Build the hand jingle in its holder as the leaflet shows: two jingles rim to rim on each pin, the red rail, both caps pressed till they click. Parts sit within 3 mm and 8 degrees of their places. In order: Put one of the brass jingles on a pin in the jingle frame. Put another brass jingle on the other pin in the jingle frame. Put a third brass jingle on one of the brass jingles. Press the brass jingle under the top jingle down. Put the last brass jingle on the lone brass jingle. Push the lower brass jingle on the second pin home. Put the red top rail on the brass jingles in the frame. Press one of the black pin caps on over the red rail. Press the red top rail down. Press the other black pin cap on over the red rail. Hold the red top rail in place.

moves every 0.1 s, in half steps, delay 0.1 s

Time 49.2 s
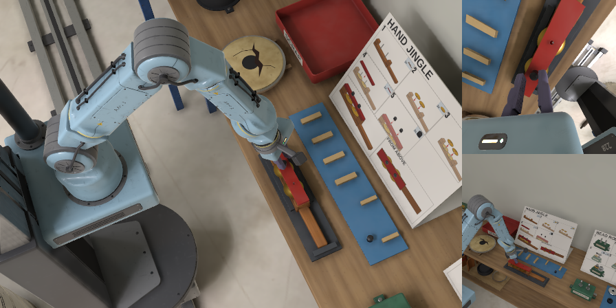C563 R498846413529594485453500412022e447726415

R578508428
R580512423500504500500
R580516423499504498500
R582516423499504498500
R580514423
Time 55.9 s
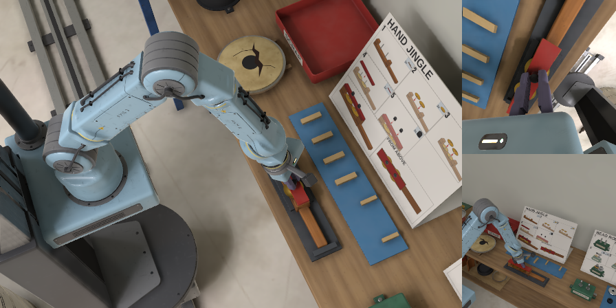C563 R503850402531594484453500412013e450729410

R500514500
R500516500
R497516499
hold
hold
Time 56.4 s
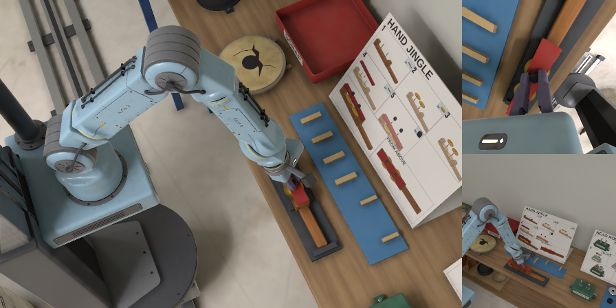C563 R503850402532593484453500412014e451730414

R499506498
R499500498501500502510
R499500498501500502508
R500500500
hold
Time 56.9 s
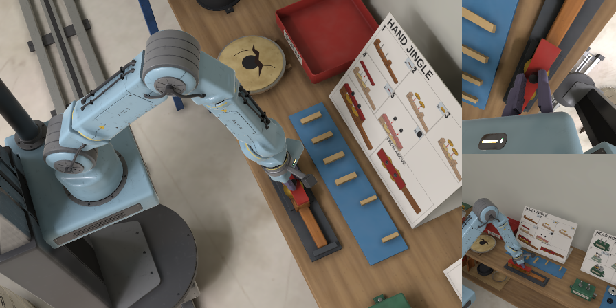C563 R503850402531594484453500412022e451730411

hold
hold
R499482498
R497462497500500500525
R486436496
R473418502500500500540
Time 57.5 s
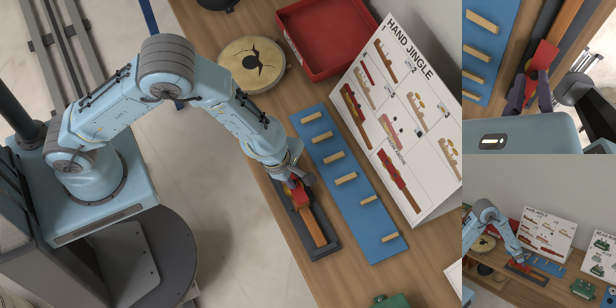C563 R502846401531594484453500412023e448727407

R451416503500500500539
R434430505
R445450505
R461470504
R482488502
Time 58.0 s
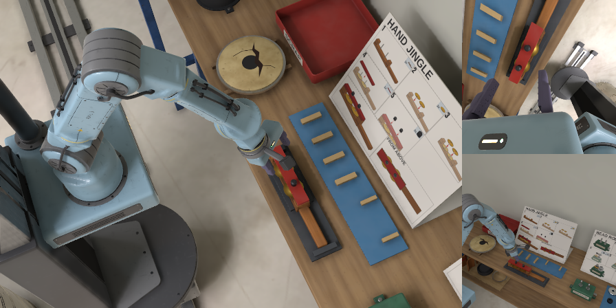C563 R490827402531594484454500411072e427713402

hold
hold
hold
hold
hold
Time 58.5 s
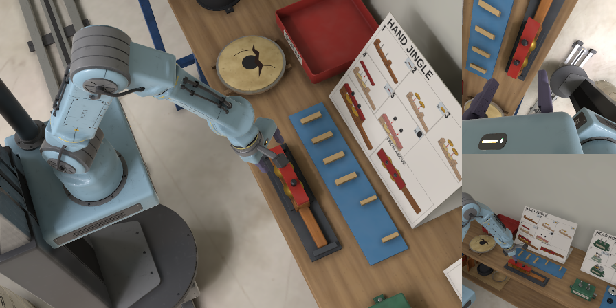C563 R487825403530594484453500412072e424712403

hold
hold
hold
hold
hold
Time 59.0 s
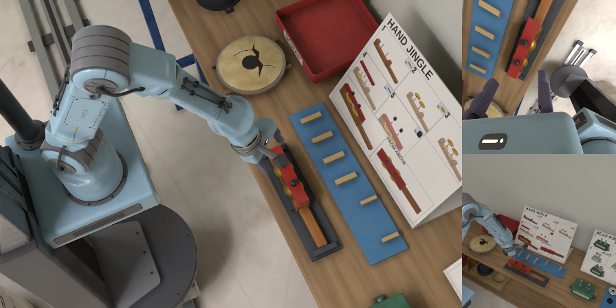C563 R487825403530594484453500412072e424712403

done
